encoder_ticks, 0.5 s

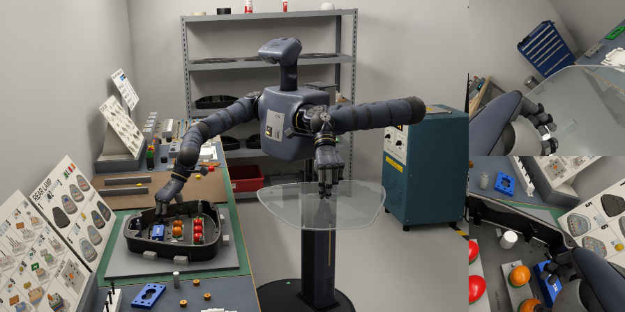R joints 77 -8 -83 55 47 -65 53, 638 152 73, 0 0 -100, 96 28 0, 35, tips 13 22 123, 24 71 125, 6 71 125, -10 41 66, -21 39 59. L joints 64 119 -59 131 57 -77 82, 327 572 235, 10 16 -98, -49 -85 -19, 7, tips 15 -36 124, 23 -57 125, 6 -57 126, -10 -43 56, -22 -42 51. Torso joints 703. Base. Camera 1133 1552 734, -45 -84 -29, -88 48 -4
2927,1954,1100,2673,2580,1307,2646,35,13,22,123,24,71,125,6,71,125,-10,41,66,-21,39,59,2775,3402,1373,3541,2694,1168,2980,7,15,-36,124,23,-57,125,6,-57,126,-10,-43,56,-22,-42,51,703,0,0,2048

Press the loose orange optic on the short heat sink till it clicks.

2943,1989,1084,2755,2580,1277,2693,34,17,23,125,24,72,125,6,71,125,-10,40,65,-21,39,59,2778,3406,1379,3544,2700,1165,2977,0,17,-55,116,21,-45,121,5,-49,121,-10,-43,55,-21,-41,52,702,0,0,2048
